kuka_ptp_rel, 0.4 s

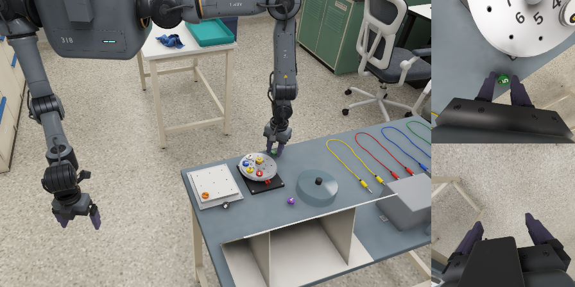R joints 15 -8 -32 79 11 -96 21, 463 -2 857, 0 0 -100, 0 -100 0, 94. L joints 12 101 -95 98 -8 2 -121, 67 632 842, 0 0 -100, -50 -86 0, 34. Torso joints 534. Base. Camera 1034 444 1717, -75 -4 -66, -6 100 1

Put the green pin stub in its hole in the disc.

L: PTP_REL {A1 -0.04, A2 0.01, A3 -0.08, A4 -0.06, A5 0.12, A6 0.07, A7 -0.02}
L: GRIP(3.6)
